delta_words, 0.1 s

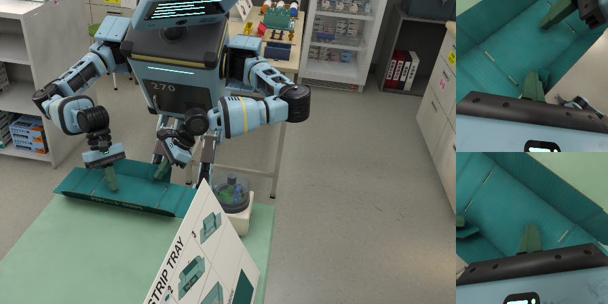R -298 807 982, 28 88 -38, -79 -1 -61, 0. L -166 789 1026, -53 82 -22, -39 -1 92, 0. Base. Camera 824, 3 56 83, 100 -6 0

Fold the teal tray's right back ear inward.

R left 1 down 8 tipaway 1 L left 1 down 1 near 1 tipaway 0 B500500500
